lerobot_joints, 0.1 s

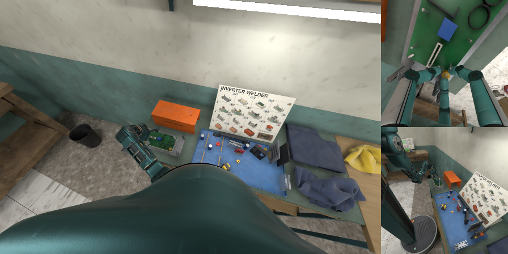R joints -56 22 87 -35 -84 -119, 396 360 40, 6 9 -99, -99 12 -5, 19, tips 0 -18 153, 15 9 153, -16 9 153. Torso joints 703. Base. Camera 98 13 764, 53 10 -84, 19 -98 0
{"j1.pos": -56.3, "j2.pos": 22.0, "j3.pos": 87.2, "j4.pos": -35.3, "j5.pos": -83.7, "j6.pos": -119.2, "grip.pos": 13, "thumb_x.pos": 0.0, "thumb_y.pos": -17.9, "thumb_z.pos": 152.7, "index_x.pos": 15.5, "index_y.pos": 8.9, "index_z.pos": 153.0, "middle_x.pos": -15.6, "middle_y.pos": 9.0, "middle_z.pos": 152.9, "t1.pos": 702.6, "forward.pos": 0.0, "left.pos": 0.0, "turn_left.pos": 0.0}

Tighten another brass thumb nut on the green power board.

{"j1.pos": -55.9, "j2.pos": 21.1, "j3.pos": 88.4, "j4.pos": -33.7, "j5.pos": -81.7, "j6.pos": -122.5, "grip.pos": 13, "thumb_x.pos": 0.0, "thumb_y.pos": -19.5, "thumb_z.pos": 152.7, "index_x.pos": 16.1, "index_y.pos": 8.7, "index_z.pos": 152.6, "middle_x.pos": -15.3, "middle_y.pos": 8.9, "middle_z.pos": 152.0, "t1.pos": 702.6, "forward.pos": 0.0, "left.pos": 0.0, "turn_left.pos": 0.0}
